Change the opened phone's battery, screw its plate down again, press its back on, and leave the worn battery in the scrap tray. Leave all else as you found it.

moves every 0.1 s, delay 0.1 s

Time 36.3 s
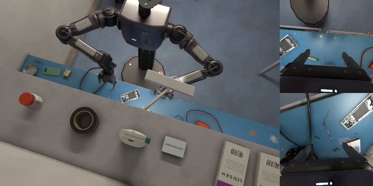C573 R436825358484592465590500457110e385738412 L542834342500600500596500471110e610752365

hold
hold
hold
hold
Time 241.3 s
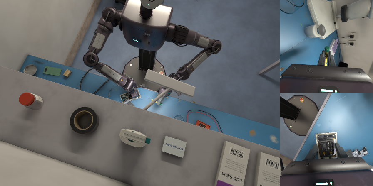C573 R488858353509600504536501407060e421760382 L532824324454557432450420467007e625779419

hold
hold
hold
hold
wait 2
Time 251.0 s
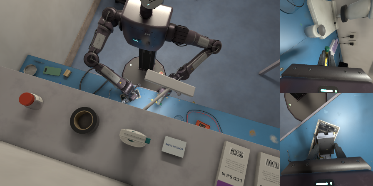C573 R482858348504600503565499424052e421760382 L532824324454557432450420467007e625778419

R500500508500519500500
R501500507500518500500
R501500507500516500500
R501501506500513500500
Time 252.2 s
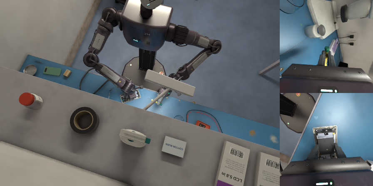C573 R483861351504600501534500406052e420765384 L532824324454557432450420467007e625778419

hold
hold
hold
hold
hold
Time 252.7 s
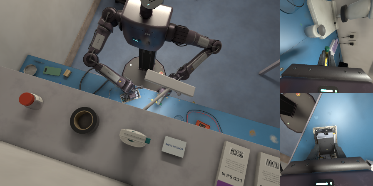C573 R483861351504600501534500406052e420765384 L532824324454557432450420467007e625778419

hold
hold
hold
hold
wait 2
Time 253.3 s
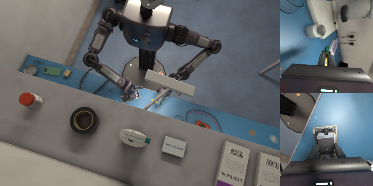C573 R483861351504600501534500406052e420765384 L532824324454557432450420467007e625778419

hold
hold
hold
hold
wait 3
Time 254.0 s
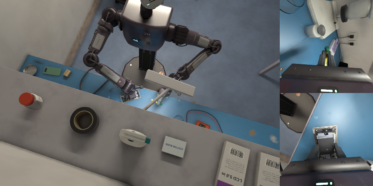C573 R483861351504600501534500406052e420765384 L532824324454557432450420467007e625778419

hold
hold
hold
hold
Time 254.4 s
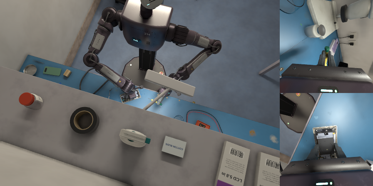C573 R483861351504600501534500406052e420765384 L532824324454557432450420467007e625778419

hold
hold
hold
hold
hold
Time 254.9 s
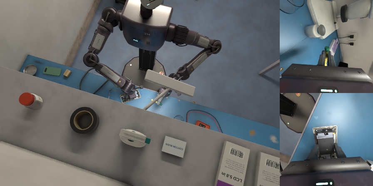C573 R483861351504600501534500406052e420765384 L532824324454557432450420467007e625778419

hold
hold
hold
hold
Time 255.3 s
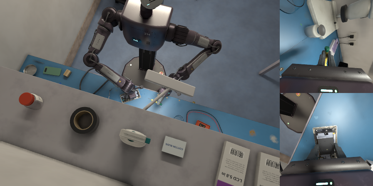C573 R483861351504600501534500406052e420765384 L532824324454557432450420467007e625778419

hold
hold
R500500501500500499500
hold
R500501501
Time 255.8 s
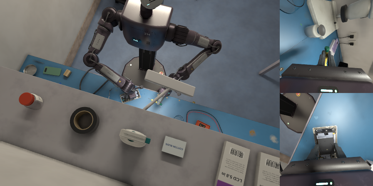C573 R483861351505600502534500406052e420765384 L532824324454557432450420467007e625778419

hold
hold
R499500501
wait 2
R500501501500500499500
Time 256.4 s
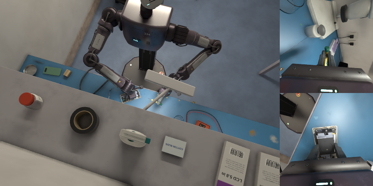C573 R483861351505600502534500406052e420766384 L532824324454557432450420467007e625778419

hold
hold
hold
hold
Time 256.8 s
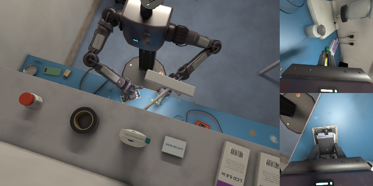C573 R483862351506600502534500406052e420766384 L532824324454557432450420467007e625778419

R499499502
hold
R499499501
hold
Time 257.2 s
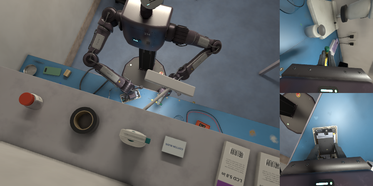C573 R483862351506600502534499406052e419766385 L532824324454557432450420467007e625778419

hold
R499499501500500500506
hold
hold
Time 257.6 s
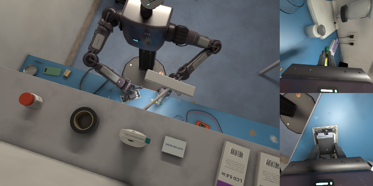C573 R483862351506600502534500406052e419766385 L532824324454557432450420467007e625778419

hold
hold
hold
R500499501
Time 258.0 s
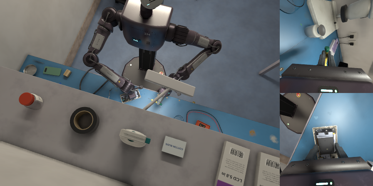C573 R483862351506600502534500406058e419766385 L532824324454557432450420467007e625778419

R500498501
R500496501
R500495501
R499495501500500500497
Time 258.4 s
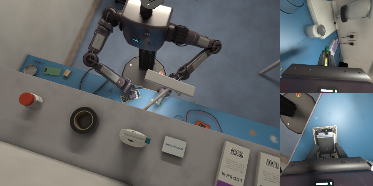C573 R483860351506600502534500406058e419765384 L532824324454557432450420467007e625778419

hold
R498498501500500501500
R496498500499500501497
R495499500499500501500
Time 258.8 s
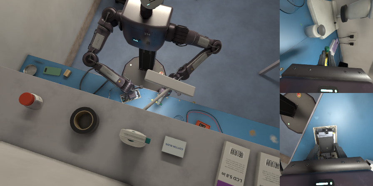C573 R482860351505600501534500406052e419765384 L532824324454557432450420467007e625778419

R494500500499500502497
R494500499
R495500499500500502497
R495500500500499502500
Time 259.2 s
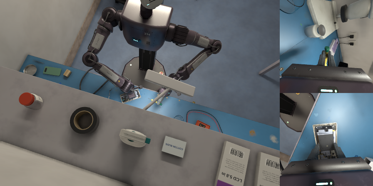C573 R480860350502600501534500406046e419764384 L532824324454557432450420467007e625778419

R496500501499499501497
R495500500499500501500
R497500501500500501497
hold
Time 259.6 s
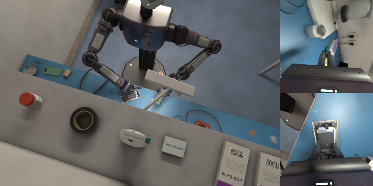C573 R478860350500600500535500406040e419764384 L532824324454557432450420467007e625778419

R500500501500500500497
hold
R499499501500500500497
hold
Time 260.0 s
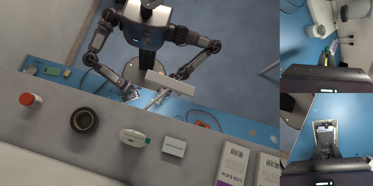C573 R478860350500600500535500406034e419764384 L532824324454557432450420467007e625778419

R500499501499500500497
hold
R499500502500500500497
hold
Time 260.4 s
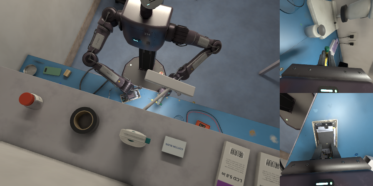C573 R478860350500600500535500406028e419764384 L532824324454557432450420467007e625778419

R499499501500500500497
hold
R500499501500500500497
hold
